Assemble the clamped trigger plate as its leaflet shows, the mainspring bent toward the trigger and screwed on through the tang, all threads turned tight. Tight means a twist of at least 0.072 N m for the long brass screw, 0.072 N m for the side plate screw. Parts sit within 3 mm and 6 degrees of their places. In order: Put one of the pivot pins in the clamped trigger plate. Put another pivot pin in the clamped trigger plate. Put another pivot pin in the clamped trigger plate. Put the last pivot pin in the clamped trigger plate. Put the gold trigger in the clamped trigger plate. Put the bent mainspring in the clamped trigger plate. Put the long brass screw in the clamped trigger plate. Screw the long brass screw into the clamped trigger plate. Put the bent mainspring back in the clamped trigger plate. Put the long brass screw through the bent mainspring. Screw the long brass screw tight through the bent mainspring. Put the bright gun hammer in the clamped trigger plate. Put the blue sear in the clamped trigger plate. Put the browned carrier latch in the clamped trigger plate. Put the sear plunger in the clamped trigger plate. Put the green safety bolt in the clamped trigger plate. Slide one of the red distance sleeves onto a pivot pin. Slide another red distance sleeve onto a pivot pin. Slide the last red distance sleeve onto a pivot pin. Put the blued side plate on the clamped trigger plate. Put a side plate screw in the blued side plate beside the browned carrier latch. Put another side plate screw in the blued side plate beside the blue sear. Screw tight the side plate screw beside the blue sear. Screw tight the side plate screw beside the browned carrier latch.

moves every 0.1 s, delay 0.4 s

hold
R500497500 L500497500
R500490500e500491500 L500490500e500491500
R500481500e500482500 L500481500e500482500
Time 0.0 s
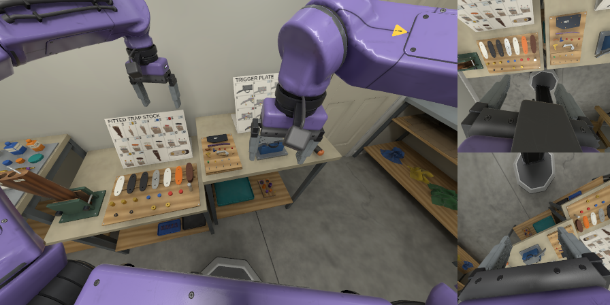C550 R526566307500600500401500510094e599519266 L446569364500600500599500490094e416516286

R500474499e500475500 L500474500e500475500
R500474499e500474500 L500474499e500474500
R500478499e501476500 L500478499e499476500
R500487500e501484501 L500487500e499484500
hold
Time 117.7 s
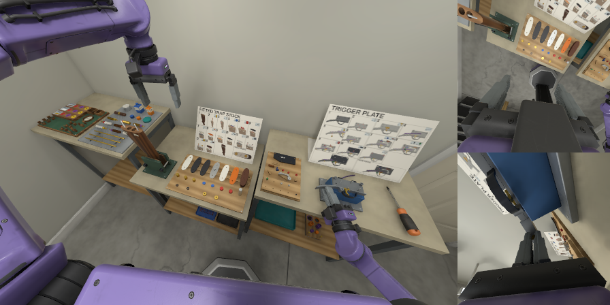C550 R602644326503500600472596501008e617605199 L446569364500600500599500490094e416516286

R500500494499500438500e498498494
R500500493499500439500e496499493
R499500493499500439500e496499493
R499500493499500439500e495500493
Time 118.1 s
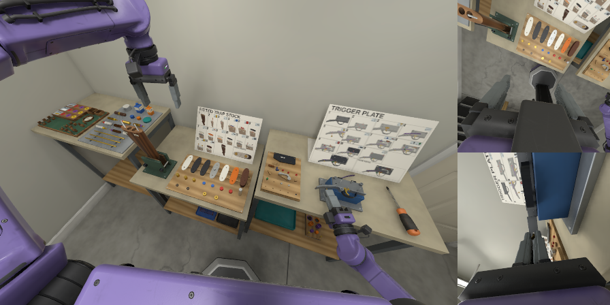C550 R602645324503500600525597499008e616603198 L446569364500600500599500490094e416516286

R500499494499500438500e495500493
R500500494499501438500e494501492
R500500493499500438500e493501491
R499500493498499441500e493500491
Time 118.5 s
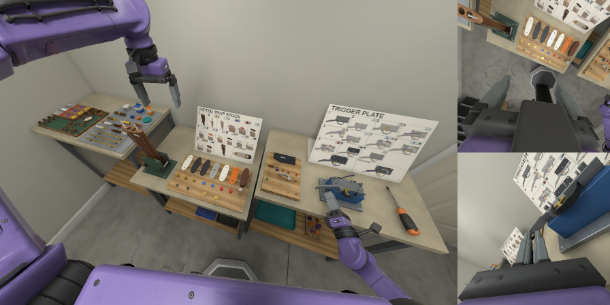C550 R602645322502500600584554498008e615603195 L446569364500600500599500490094e416516286

R494498494493494453500e500489492
R488497495487489467500e506478493
R483497497481485480500
R481497497478484488500
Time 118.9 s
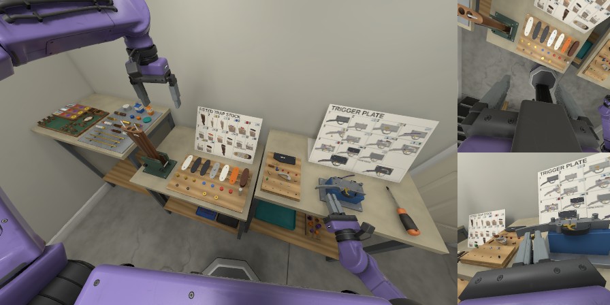C550 R602645319502500600599483498008e613603192 L446569364500600500599500490094e416516286

R480497499479484492500
R480497500482485493500
R479498502481484492500e496515504
R478499503478483490500e520497521
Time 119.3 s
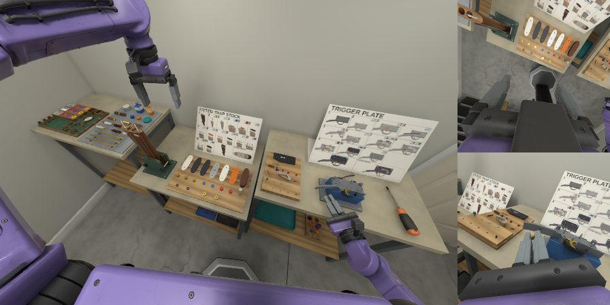C550 R597644318490520597587455518008e614596189 L446569364500600500599500490094e416516286

R477501506476482489500e537484536
R477501508477482488500e542477546
R478501509480483488500e540474552
R479501509482484488500
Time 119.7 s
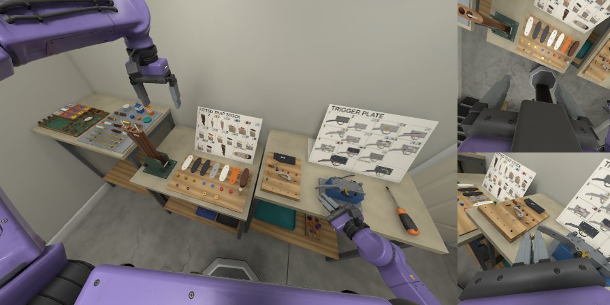C550 R589643319474547584574454549008e612601190 L446569364500600500599500490094e416516286

R480501509484485489500
R481501510486486490500
R483502510488487490500
R485502510489488490500
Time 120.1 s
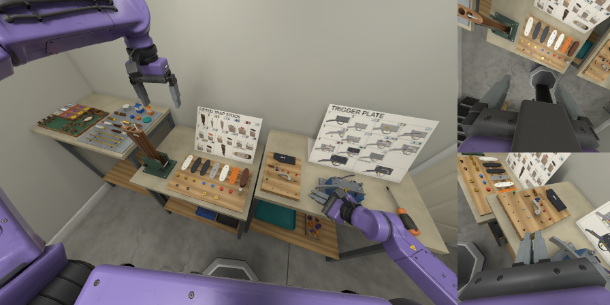C550 R582643321467568566558459571008e625593206 L446569364500600500599500490094e416516286

R485501510490489491500
R485501510490489491500
R484501511490489491500
R484502512490489490500
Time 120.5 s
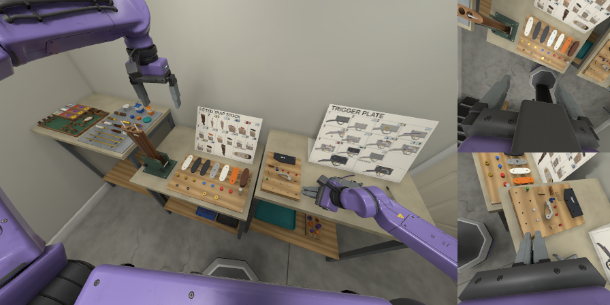C550 R576644325467581549540465585008e633579227 L446569364500600500599500490094e416516286

R483503514490488489500
R482503515490488489500
R480503516490487488500
R479504517490486488500
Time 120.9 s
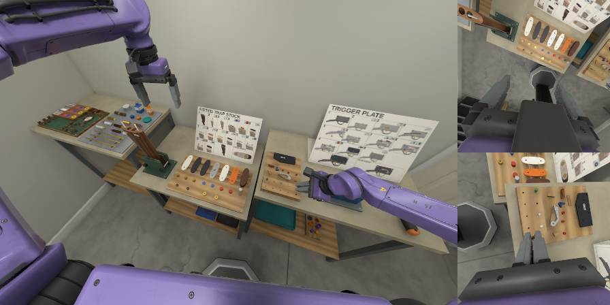C550 R570645329472591532523474594008e632563247 L446569364500600500599500490094e416516286

R478507519490486487500
R478509521490486487500
R477511522490485486500
R477513521491486487500
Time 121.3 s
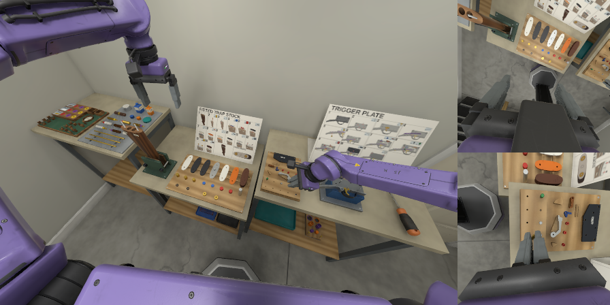C550 R564646334481596518507483598008e622553268 L446569364500600500599500490094e416516286

R482518516494489490500
R489522509497494494500
R496517504499497498500
R500509501
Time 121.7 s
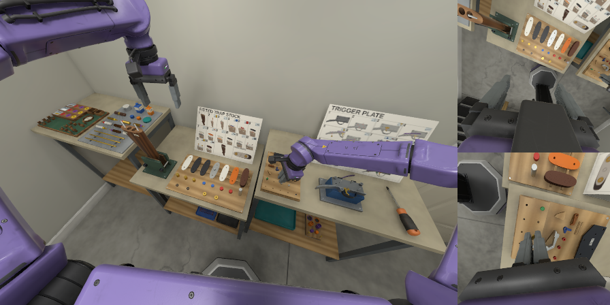C550 R556650343497600502486497599008e606550286 L446569364500600500599500490094e416516286

hold
R501500500500500500500
hold
hold
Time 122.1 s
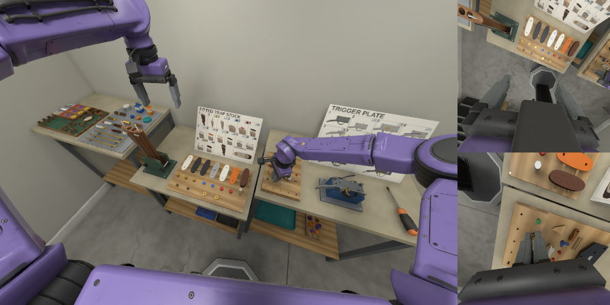C550 R554656344500600500482500598008e600554292 L446569364500600500599500490094e416516286

R500502499
R500504499
R500506499
R500506499
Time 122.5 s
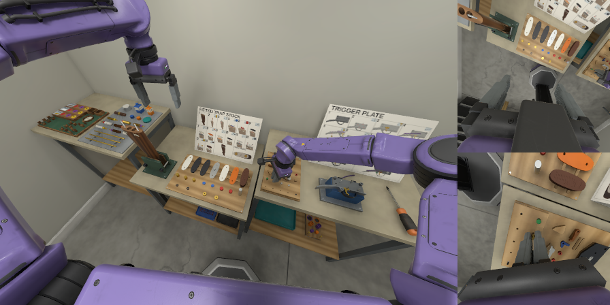C550 R554656344500600500482500598008e600554292 L446569364500600500599500490094e416516286

R500505499
R500505500
hold
R500502500
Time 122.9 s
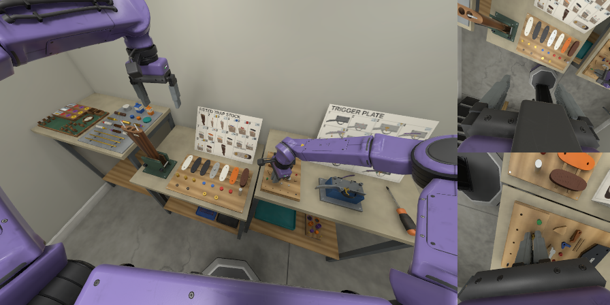C550 R554657344500600500482500598008e599555292 L446569364500600500599500490094e416516286

hold
hold
R500500500500500500510
R500500500500500500507
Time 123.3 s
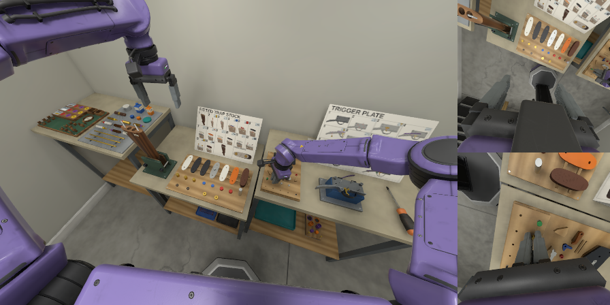C550 R554659344500600500482500598008e599555293 L446569364500600500599500490094e416516286

hold
hold
R500496500
R500491499
R505484500
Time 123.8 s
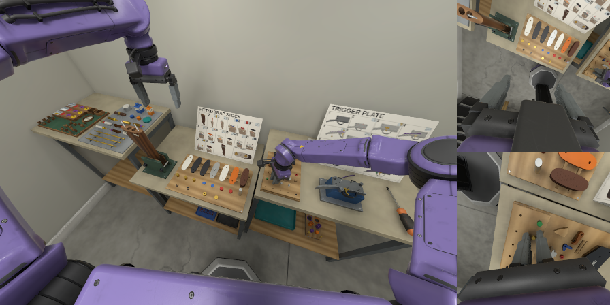C550 R554659344500600500482500598015e599555293 L446569364500600500599500490094e416516286

R515479501501500500500
R531477503502501500500
R547479505502501501500
R560484506503502501500
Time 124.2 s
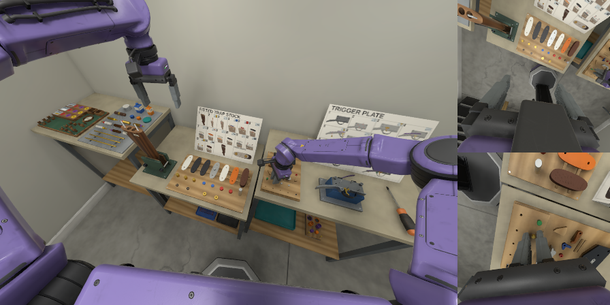C550 R555655344500600500482500598015e600554292 L446569364500600500599500490094e416516286

R568488507503502501500
R571492507503502501500
R571494508503502501500
R571496508504502501500
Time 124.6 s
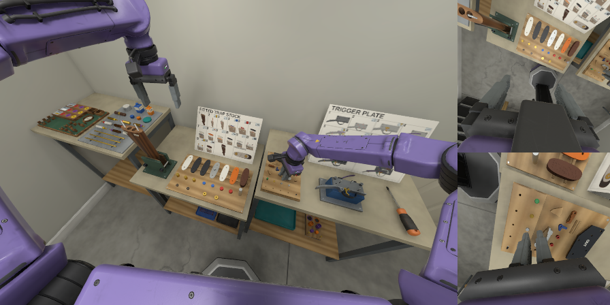C550 R568649346499600503483497598015e609551284 L446569364500600500599500490094e416516286

R571498507504502501500
R572499507504502501500
R572501507503502501500
R572503507503502500500
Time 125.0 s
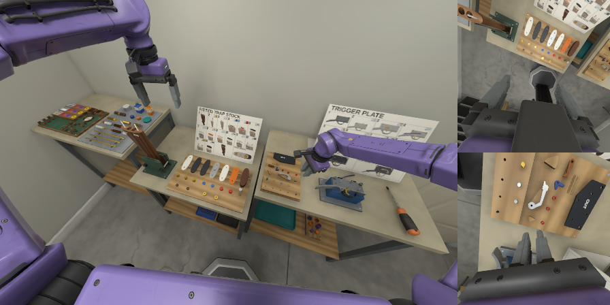C550 R596646348497600508486492599015e618553274 L446569364500600500599500490094e416516286

R571505508504502500500
R570506508504502500500
R569508508504502501500
R565511506
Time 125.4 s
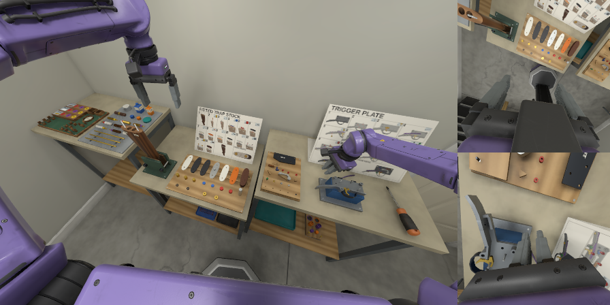C550 R618647351496599511488488599015e623557268 L446569364500600500599500490094e415516286

R558514506503501500500
R545517505503501500500
R532519504
R518516503
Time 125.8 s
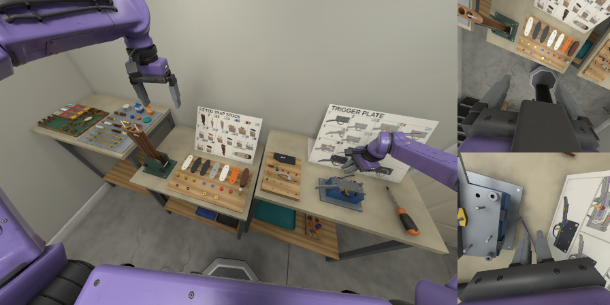C550 R643649353495599515490484598015e624564270 L446569364500600500599500490094e416516286

R508510502
hold
hold
R500500500
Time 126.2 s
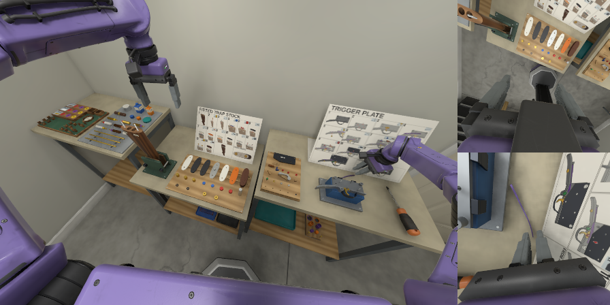C550 R656656354495598518491482598015e620573275 L446569364500600500599500490094e415516286

R500500500501500500500
hold
hold
hold
R500508499
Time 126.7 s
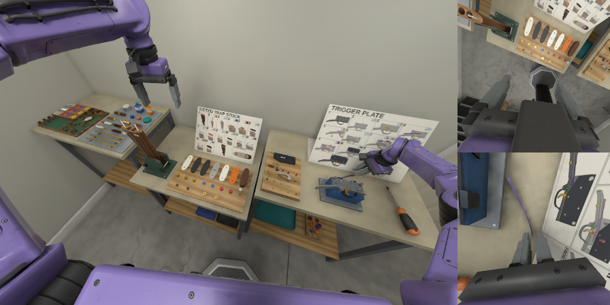C550 R656656354495598518491482598015e620574276 L446569364500600500599500490094e416516286

R501515499500501500500
R501519499
R500516500
R500510500
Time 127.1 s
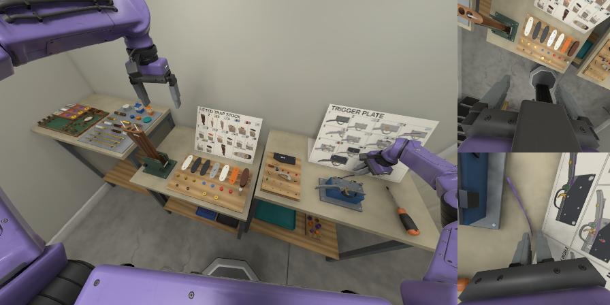C550 R656657354495598519491481598015e620574276 L446569364500600500599500490094e416516286

hold
hold
R500500499500500500485
hold
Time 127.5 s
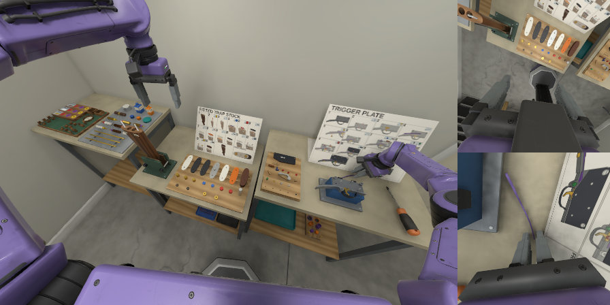C550 R656663354495598519492481598015e619578277 L446569364500600500599500490094e415516286

hold
hold
hold
hold
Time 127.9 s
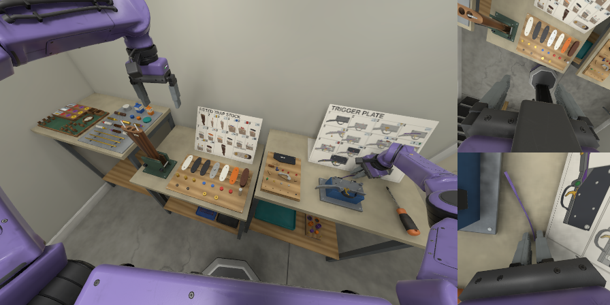C550 R657663354495598519492481598002e619578277 L446569364500600500599500490094e416516286

R500490500
R500478500
R499466500
R497459498499501499500
R492451493498503499500
R485446487497505499500e513460474
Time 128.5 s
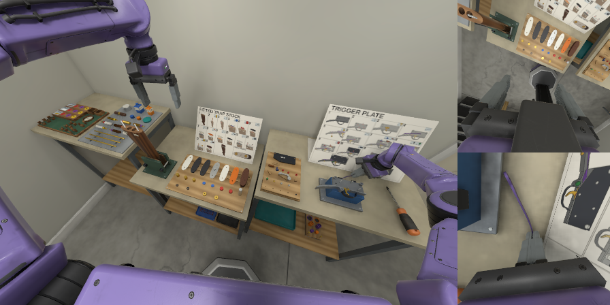C550 R657660354495598519492481598002e620576276 L446569364500600500599500490094e415516286

R475448476495509500500
R465455467493513500500
R457470459491516499500
R453484456490517499500
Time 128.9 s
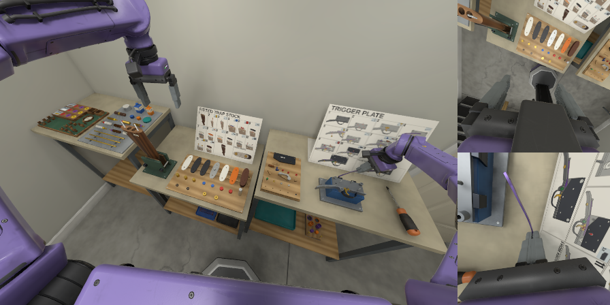C550 R654644352497598517495482598002e624565269 L446569364500600500599500490094e416516286

R455499458491517500500
R460508463492515501500
R470515472493511501500
R479517480495508501500
